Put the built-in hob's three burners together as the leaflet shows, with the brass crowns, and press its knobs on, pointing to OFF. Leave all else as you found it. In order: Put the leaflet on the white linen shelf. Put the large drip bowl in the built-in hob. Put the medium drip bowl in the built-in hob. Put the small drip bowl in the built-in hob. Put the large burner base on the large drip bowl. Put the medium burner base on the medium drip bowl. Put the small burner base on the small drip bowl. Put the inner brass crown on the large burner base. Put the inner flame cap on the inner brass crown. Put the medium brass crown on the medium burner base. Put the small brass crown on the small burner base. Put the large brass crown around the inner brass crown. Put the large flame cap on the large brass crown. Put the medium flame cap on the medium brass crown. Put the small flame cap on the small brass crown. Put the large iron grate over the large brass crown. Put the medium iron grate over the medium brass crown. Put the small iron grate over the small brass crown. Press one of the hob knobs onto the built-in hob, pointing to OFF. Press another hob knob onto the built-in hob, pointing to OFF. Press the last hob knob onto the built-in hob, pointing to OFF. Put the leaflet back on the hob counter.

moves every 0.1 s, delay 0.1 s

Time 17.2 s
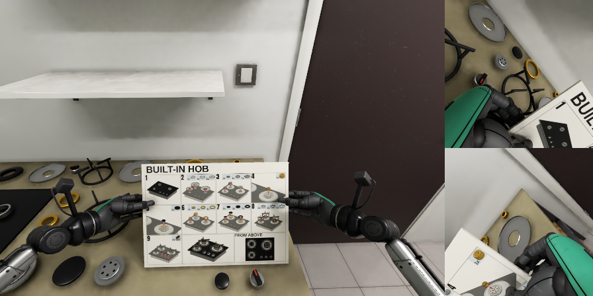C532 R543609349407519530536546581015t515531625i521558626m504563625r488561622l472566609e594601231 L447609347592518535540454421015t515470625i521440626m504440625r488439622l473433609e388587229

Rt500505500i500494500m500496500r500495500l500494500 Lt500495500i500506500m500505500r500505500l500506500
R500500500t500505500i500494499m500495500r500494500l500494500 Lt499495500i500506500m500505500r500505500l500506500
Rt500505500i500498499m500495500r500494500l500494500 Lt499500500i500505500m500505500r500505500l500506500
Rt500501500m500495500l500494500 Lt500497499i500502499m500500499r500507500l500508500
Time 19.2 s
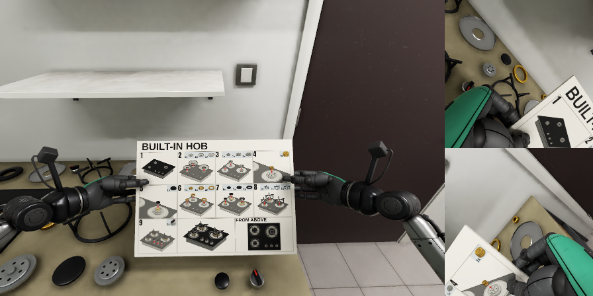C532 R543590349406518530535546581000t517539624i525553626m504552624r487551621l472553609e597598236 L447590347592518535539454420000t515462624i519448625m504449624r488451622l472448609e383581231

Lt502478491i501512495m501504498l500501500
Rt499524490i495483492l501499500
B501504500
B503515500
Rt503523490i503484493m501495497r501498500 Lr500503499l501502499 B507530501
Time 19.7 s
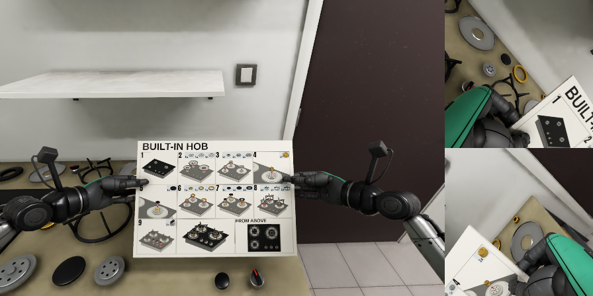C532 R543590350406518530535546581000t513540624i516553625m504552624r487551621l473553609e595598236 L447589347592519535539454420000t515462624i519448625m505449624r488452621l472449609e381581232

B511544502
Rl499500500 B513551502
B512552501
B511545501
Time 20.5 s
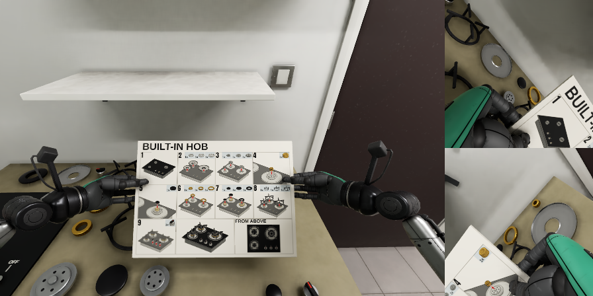C532 R543590349407519530535546581000t513540624i516553625m504552624r488551621l472553609e599598235 L447590347592518535539454420000t515462624i519448625m505449624r487452622l472450609e385581231

hold
Ri503483492l501499500 Lt501479491m500504497r501502499l500501500
hold
hold
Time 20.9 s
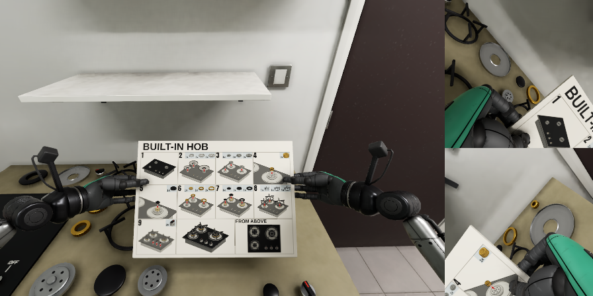C532 R543590349406518530535546581000t514540624i520553625m504552624r488551622l472553609e597598236 L447590347592519535539454420000t515462624i519448625m505449623r487452622l471450609e383581232

Rt501523490i499484493m500496497
hold
Lr501504498l501501500
R500499500500500500500i495485493m500496498 L500500500500500500500
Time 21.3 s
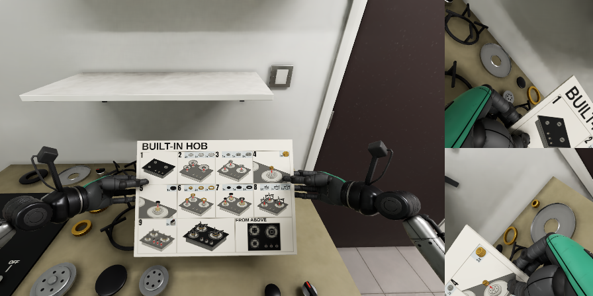C532 R543590349406518530535546581000t517539624i525553625m504552623r488551621l473552609e597598236 L447590347592518535539454420000t515462624i519448625m505449623r487451622l471449610e383581232

R499496500 L499497500
R499489499e496493500 L499488499e507500499
R500480499e494485499 L500479499e512497498
R501474499e494479499 L501475499e513491498
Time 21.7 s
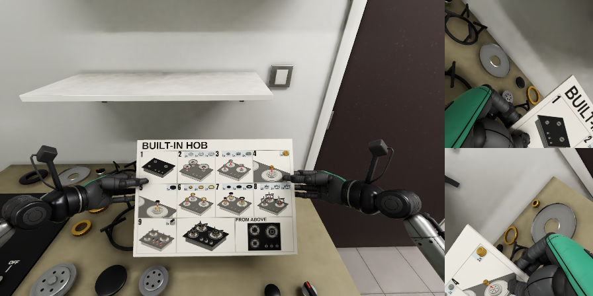C532 R543589350406518530535546581000t516540624i522554626m504552624r488551622l473552609e596597236 L447588348592518534539454420000t515462624i519448625m505449623r488452621l472449610e386583231

R501478499t499522490i498483492r500497499l501499499e494480499 L501478499e511489499
R500482500e494481498 L500482500e511490499
R500489501e494487498 L499489501e511496499
R500497500e496496498 Le509502499
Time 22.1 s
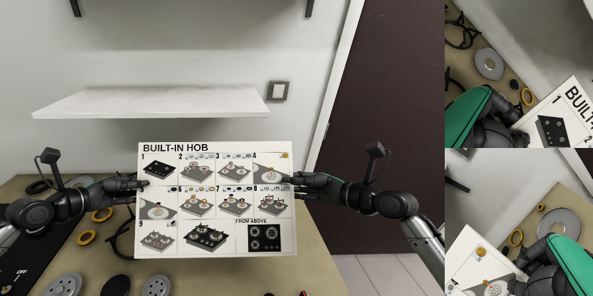C531 R543590352406518530535546581000t517539624i526553625m504552624r488550622l473552609e594600239 L447590350592518534539454420000t515462624i519448625m505449623r488451622l472449610e391590234

L500502500
hold
hold
L500498499
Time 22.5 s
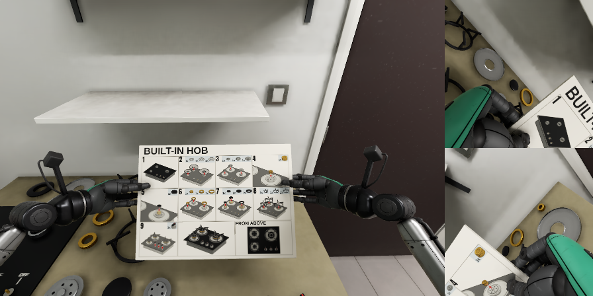C531 R543591352406518530535547581000t517539624i526552625m504552624r488550622l473552609e593601238 L447591350592518534539454420000t515462624i519448625m505449623r488451622l471449610e392592233

R500494500 L500493499
R500483499 L500483499
R501470498 L500470499t501480492i501511496l501502499
R501459498 L501458499
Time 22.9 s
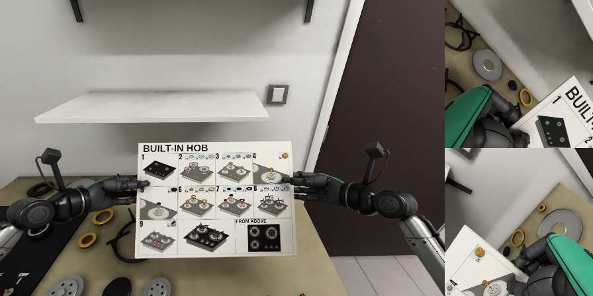C531 R543586352406518530535547581000t517539624i526552625m504552624r488550622l473552609e595600241 L447586350592518535539454420000t515462624i519448625m505449623r487451622l471449610e391590235

R501451498t497523490i494483492m500497499r500497498l501500500 L501450499
R501447498 L501446499i499510496
R500446498501500499500 L501445499
R501447498i503484493m501496498 L501446499
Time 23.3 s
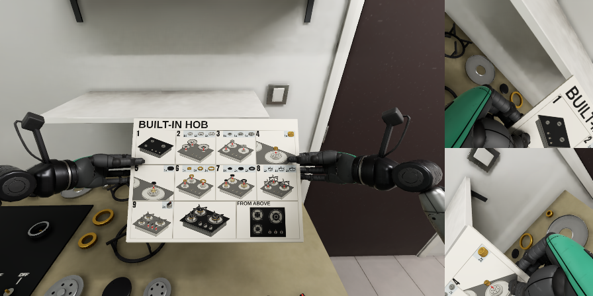C531 R544565352406518530535546581000t513540624i516553625m504552624r487550621l474553609e599594251 L447565350592518535539454420000t516462624i522448625m505449623r488452621l472450609e387584243

R501447497t502521491i503483493l499500500 L501446499
R501446497 L501446498
R501446498 L500445498
R501447498 L500446499
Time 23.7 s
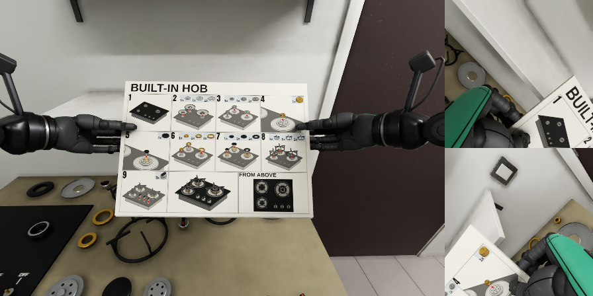C531 R544542351406518530535546582000t514540624i519553625m504552624r487550621l473553609e602583264 L448542349592519534539454420000t516462624i521448625m505449623r488452621l472450609e385575254

R501447498 L501446499
R501447498 L501446499
R501447500500501500500 L501445500
R501447504 L501446505
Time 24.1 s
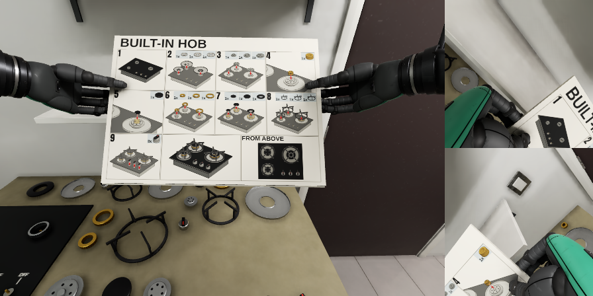C531 R544519351406518530535546581000t514540624i519553625m504552624r487550621l473553609e603569276 L448519349592519534539454420000t516462624i521448625m505449623r488452621l472450609e386563267

R501454515 L500454516
R500469533 L499470533
R500485547 L498486546
R499497553 L498497553
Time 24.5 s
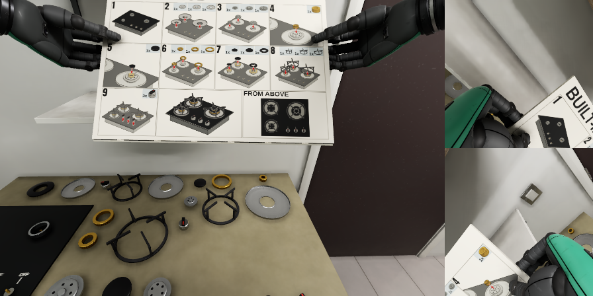C531 R544503361407518530536546581000t514540624i519553625m504552624r487550621l473553609e597555287 L448503359592519533538454420000t516462624i521448625m505449623r488452621l472450609e394552280

R499503554 L497503554
R499504554 L497505553
R500503553 L497505552
R500503553501501501500 L497504552
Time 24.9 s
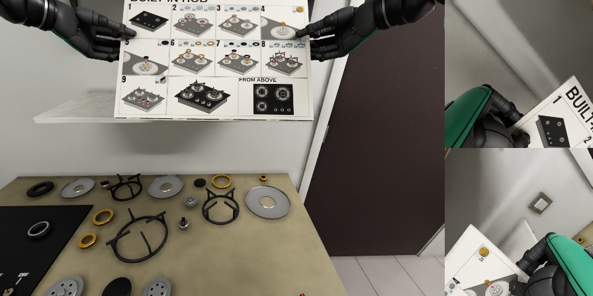C531 R544504383406519530535546581000t514540624i519553625m504552624r487550621l473553609e587548294 L448504382593519533538454420000t516462624i521448625m505449623r488452621l472450609e404546289

R500506550i500482492 L497506549
R500511542 L497510541
R500513529 L498514528
R500515514 L498515513
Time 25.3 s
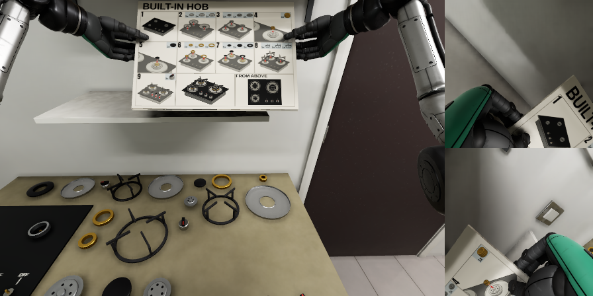C531 R543508402406518530535547581000t516539624i524553626m505552624r487550621l473553609e578538298 L448508401593518533538454420000t516462624i521448625m505449623r488451622l472449610e415537294

R501512503 L498512503500498500500
R501506499 L499506499
Li499509496l502503499
L499503503
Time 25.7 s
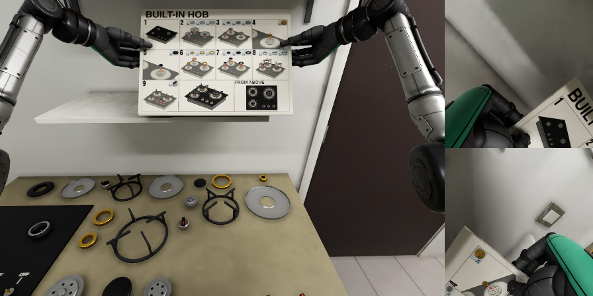C530 R543511405406518531535546581000t516538624i524552625m505552624r487550621l473553609e578541300 L448511403592518534538454420000t516463624i521449625m505449623r487451622l472448610e415539296

R501503503
hold
hold
R502503503t499513496i497491496m500499499r501498499 L498503502t500489496i499504498m500502499r501503499l501502499
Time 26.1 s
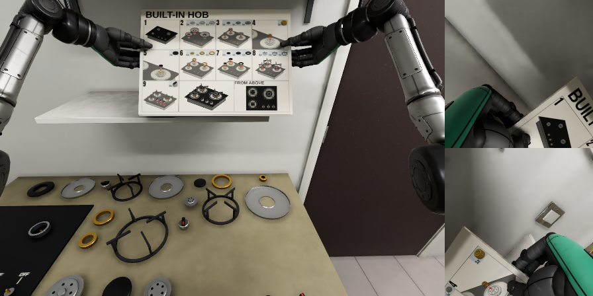C531 R543511405407518531535546581000t516538624i524551625m505551624r487550621l473553609e578541299 L448511403592518534538455420000t516463624i521449625m505449623r487451622l472448610e415539296

R503503503t500501500i500499500m500499500r500499500 L497503502t500499500i500501500m500501500r500501500l500501500
Rt500499500i500501500m500501500r500501500l500501500 Lt500501500i500499500m500499500r500499500l500499500
Rt500499499i501502500m500502500r500502500l500502500 Lt500501500i500498500m500498500r500498500l500498500
Rt500500499i500503500m500503500r500503500l500503500 Lt500500499i500497500m500497500r500497500
R502500500t500500499i501503500m500504500r500503500l500503500 L498499500t500501499i500496500m500497500r500497500l500498500
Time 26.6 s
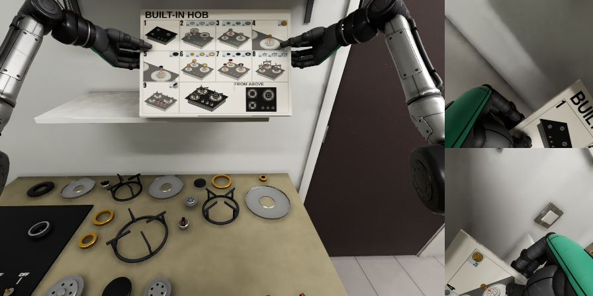C531 R544512405407518531536546581003t516534625i525553625m505553624r487552621l473555609e578541299 L447512403592518534539454420004t515467625i521448625m505448623r488449622l472446610e414539295

R511499499t499494500i500510500m500509501r500510500l500511500 L489498499t500506499i500489500m500491501r500490499l501490499
R522499498t499487499i500514500m500514501r500516500l498514500 L478498497t500513500i500484501m500485502r500485500l503478498
R529499495t499484500i498517500m500517501r500519500l499513501 L470500493t500514501i500483501m500482502r500483500l501481499
R531501489t500490500i498512500l500512500 L470502487t500509500i500488500m499487501r500488500e481505491
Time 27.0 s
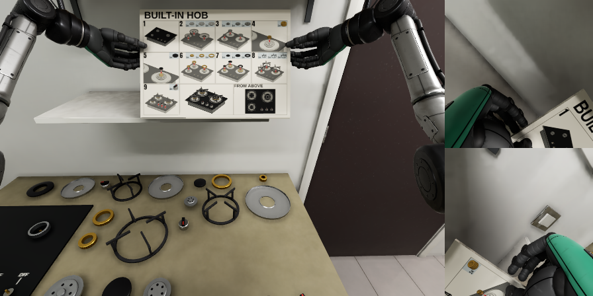C531 R550512405407518531536546581023t515526624i525565625m504565625r487565621l472567609e581540298 L440512403592518534539454420025t515475624i521434625m505436625r487437622l473431609e412538294

R523505473i497507500 L477505472t500503500r500491500l499496500e470522483
R514508457 L487508457
R509510446 L493509446r500497500l500499500
R507510442e533536470 L495509442
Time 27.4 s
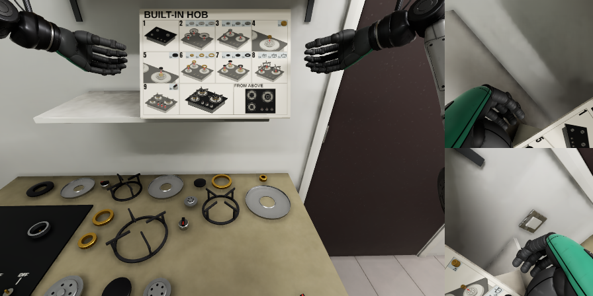C531 R559515391407518532536546581040t515519624i522574625m504574625r487574621l472577609e593554290 L432515389592519535540454421040t515481624i521426625m504426625r487426622l472423609e398551283

R506511442500498499500 L496510442500502500500
R506512444500498498500 L496511444500502501500
R505516447499497495500 L497515446499503505500
R502519451499495491500 L499518450499505509500
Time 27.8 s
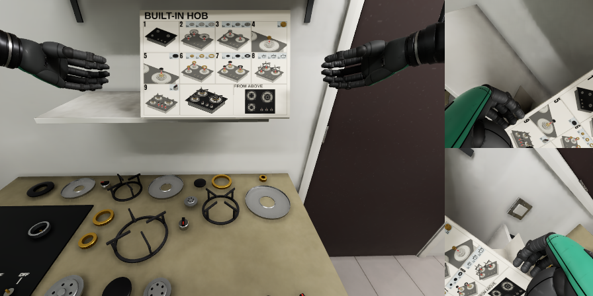C531 R562520368407520531537545581040t515519624i522574625m504574625r487574621l472577609e605566276 L429520365592520535540455420040t515481624i521426625m504426625r487425622l473423609e385561267

R499520464499493486500 L501519464499507513500
R497519479499493483500 L503519479498507516500
R495518494498493482500 L505518494498507518500
R494518503498493482500 L506518503497507518500
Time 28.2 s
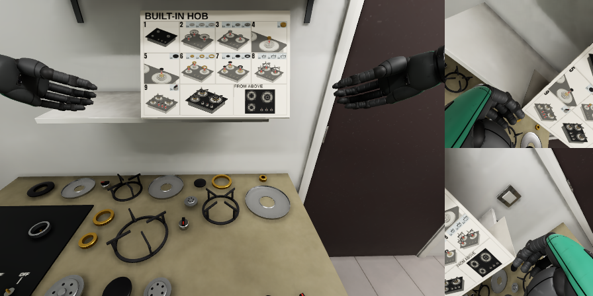C531 R562528354411539523539538584040t515519624i522574625m504574625r487574621l472577609e610566270 L430528351588539527542461418040t515481624i521426625m504426625r487425622l473423609e381560260

R494517506499494482500 L507516507497506518500
R493516506499495482500 L507515506498505518500
R492515505499495482500 L508515505498504518500
R492515504499496482500 L507515504498504519500
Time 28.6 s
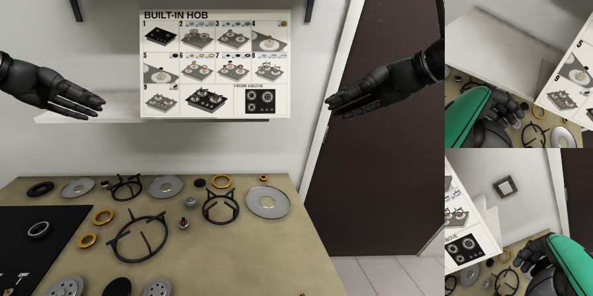C531 R560537356423562515540530586040t515519624i522574625m504574625r487574621l472577609e609561273 L432536353577562518544470415040t515481624i521426625m504426625r487425622l473423609e383557265

R493515504498497482500 L507516505497504519500
R492516505498497481500 L508516506497503518500
R492516506498497481500 L508516506497502518500
R492516506498497482500 L509517505497502519500
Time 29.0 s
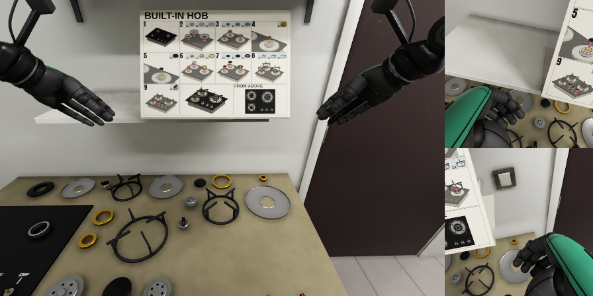C531 R557544358442581509543521588040t515519624i522574625m504574625r487574621l472577609e606557278 L435544355558581511546479414040t515481624i521426625m504426625r487425622l473423609e386554271

R492516505498498482500 L508517505497502519500
R491517504499498481500 L509516505497502519500
R491517504499499481500 L509516505497502518500
R491517505498499482500 L509517505497501518500
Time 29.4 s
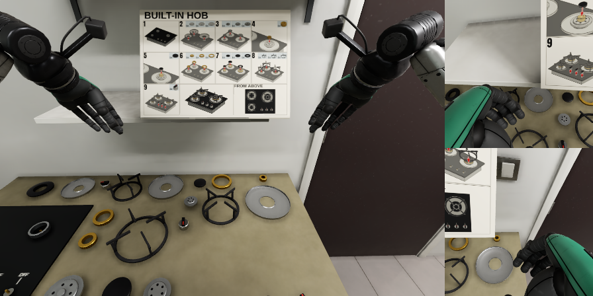C531 R554552360467594505544511589040t515519624i522574625m504574625r487574621l472577609e602555283 L437552357533594506548489413040t515481624i521426625m504426625r487425622l473423609e391552278

R491517505497499482500 L508517505497500519500
R491516505498500482500 L508516505497500518500
R493513504499500485500 L507514504498500514500
R495510502499500489500 L505510503498500511500
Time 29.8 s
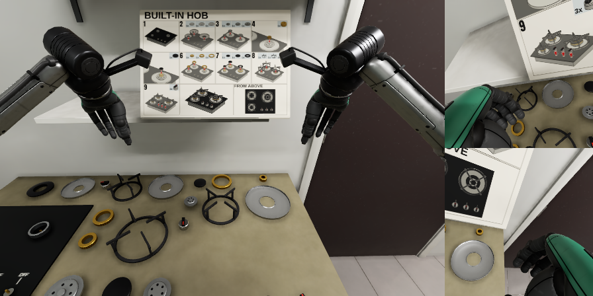C531 R552559361493600501545502589040t515519624i522574625m504574625r487574621l472577609e597553288 L440559359507600501549498413040t515481624i521426625m504426625r487425622l473423609e397551283

R497506500499500494500 L503505501499500506500
hold
R500499500
L500500500500500500500
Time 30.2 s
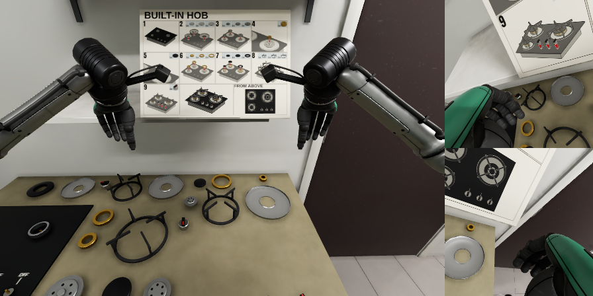C531 R551562362501600500545500589040t515519624i522574625m504574625r487574621l472577609e595553289 L441561360499600500549500413040t515481624i521426625m504426625r487425622l473423609e398551284

L500500500
R500502500 L500502500
R500506500e499509501 L500505500e501507501
R501510500e497517502 L500510500e502515502
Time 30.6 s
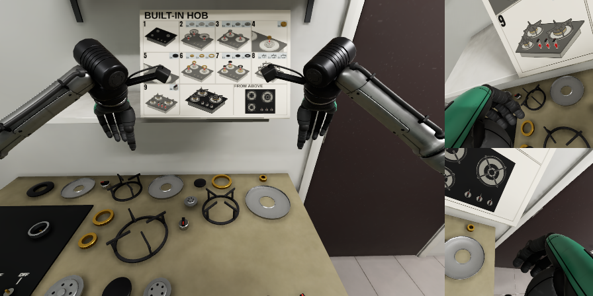C531 R551562362500600500545500589040t515519624i522574625m504574625r487574621l472577609e595554289 L440562360499600500549500413040t515481624i521426625m504426625r487425622l473423609e398552284

R500515500e496522503 L500515500e503522503
R500516500e496524503 L500516501e503524504
R500521500e497527503 L500521500e503528504
R500525500e497530503 L500524500e502530503
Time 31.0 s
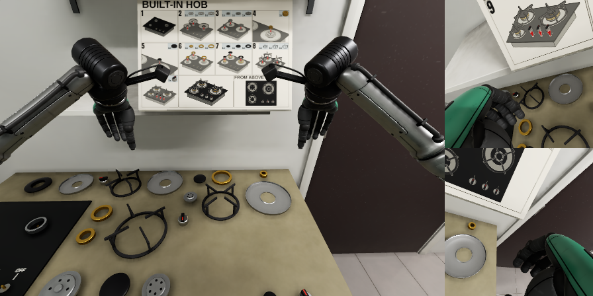C531 R551562361500600500545500589040t515519624i522574625m504574625r487574621l472577609e594558288 L441562359500600500549500413040t515481624i521426625m504426625r487425622l473423609e399555284

R500524500e498529503 L500524500e502529503
R500522500e498527503 L500523500e502528504
R500521500e498525504 L500521500e502526504
R500520500e498525504 L501520500499500500500e502525505
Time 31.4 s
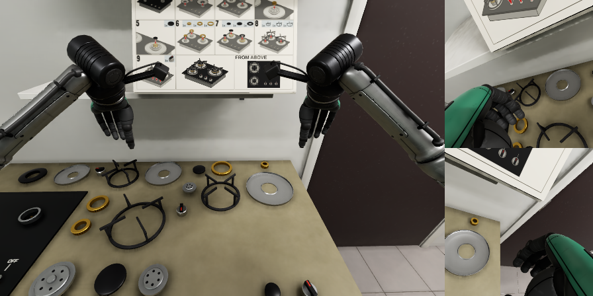C533 R551563358500600500545500589040t515519624i522574625m504574625r487574621l472577609e593560287 L440563356500600500549500413040t515481624i521426625m504426625r487425622l473423609e400558283

R500520500e498525504 L500520500e502525505
R500520500499500500500e499524505 L500519500e501525504
R500521500e500523505 L500520500e500525504
R500521500e502522504 L500522500e499525504
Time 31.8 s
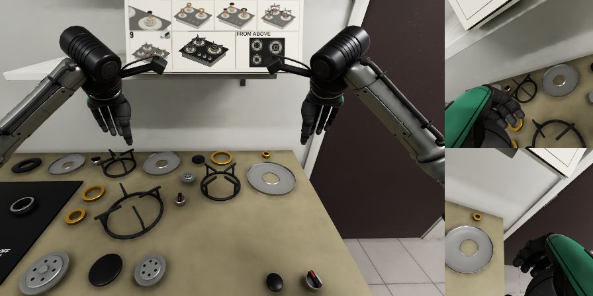C534 R551562355500600499545501589040t515519624i522574625m504574625r487574621l472577609e593561286 L441562353500600499549499413040t515481624i521426625m504426625r487425622l473423609e400559282

R500520500e504519504 L500521500e498523504
R500521500e506517503 L500521500e497522504
R500521500e506517503 L500521500e496520504
R500520500e506517504 L500520500e495518504
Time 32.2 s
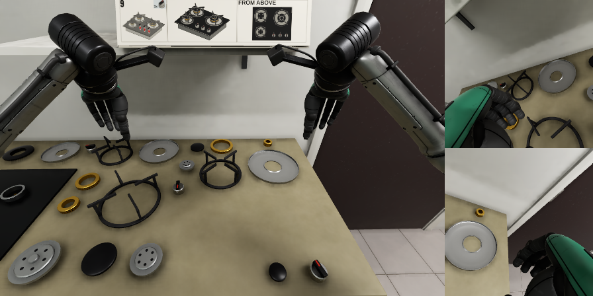C536 R551561352500600499545501589040t515519624i522574625m504574625r487574621l472577609e595559283 L441561349499600499549499413040t515481624i521426625m504426625r487425622l473423609e399558279

R500521500e506517504 L500521500e494518504
R500521500e506518504 L500521500e494518504
R500521500e506517504 L500521500e494517504
R500520500e506516504 L500520500e494516504
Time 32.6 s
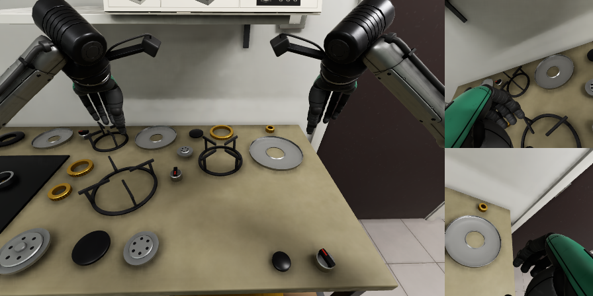C539 R551559347500600499545501589040t515519624i522574625m504574625r487574621l472577609e598555281 L441559345499600499549500413040t515481624i521426625m504426625r487425622l473423609e397555276

R501520499e506516504 L500519500e494516504
R500520499e506516505 L500520500e494516504
R500521500e506516505 L500521500e493516504
R500521500e506516505 L500521500e493516505
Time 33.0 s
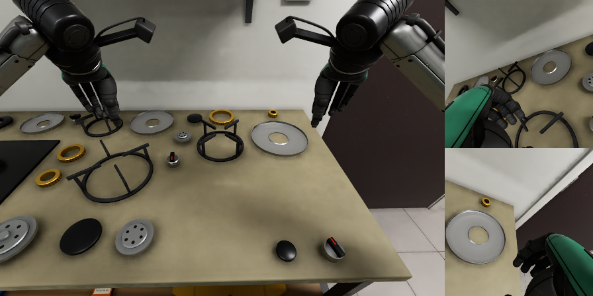C541 R551557342500600499545500589040t515519624i522574625m504574625r487574621l472577609e601551277 L441557340499600499549500413040t515481624i521426625m504426625r487425622l473423609e394551273

R500521500e506516505 L500521500e494517505
R500520500e506516506 L500520499e494517505
R500520499e506516506 L500520499e494516505
R501521499e506517506 L500520499e494516505
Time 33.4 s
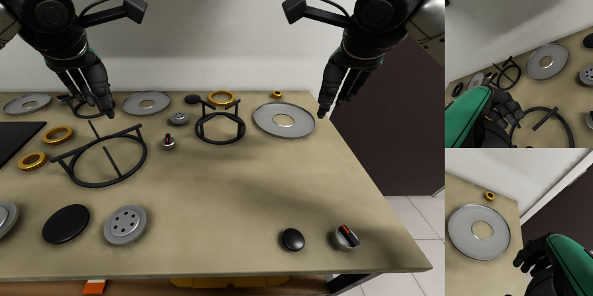C545 R551554337500600499545501589040t515519624i522574625m504574625r487574621l472577609e604546274 L441554334499600499549500413040t515481624i521426625m504426625r487425622l473423609e391545269

R500521499e506517506 L500520500e494516505
R500520499e505516506 L500520499e494516505
R500517499e505515507 L500517499e495516506
R500513499e503515508 L500513499e496516507
